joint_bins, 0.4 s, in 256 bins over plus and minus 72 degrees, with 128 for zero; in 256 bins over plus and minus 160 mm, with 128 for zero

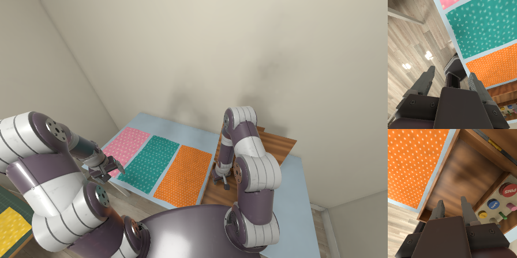R joints 3 35 30 121 1 -6 -14, 312 -201 144, -1 0 -100, 18 -98 0, 41. L joints 29 21 8 122 -1 28 -4, 348 351 300, 0 1 -100, 42 -91 -1, 82. Torso joints 852. Base. Camera 22 -10 929, 68 -9 -72, -14 -99 0

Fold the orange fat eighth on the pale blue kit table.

118 131 122 124 141 134 105 112 106 140 132 119 129 121 159 196 128 128 128 128
